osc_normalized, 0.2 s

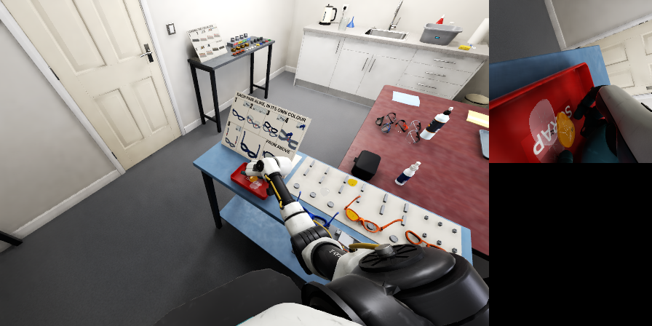R 568 -298 5, 35 -23 -91, 60 80 3, 28, tips 15 17 106, 16 76 108, 6 43 72, -10 41 61, -21 40 56. Base. Head -23 47. Camera 65 -35 714, 63 -26 -73, -39 -92 0

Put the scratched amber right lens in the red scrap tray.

[0.000, 0.000, 0.000, 0.000, 0.000, 0.000, 0.42, 0.000, 0.000, 0.000, 0.000, 0.000, 0.000, 0.000, -0.001, 0.007, 0.001, -0.001, 0.024, -0.003, -0.002, 0.009, 0.000, 0.000, 0.000, 0.000, 0.000]
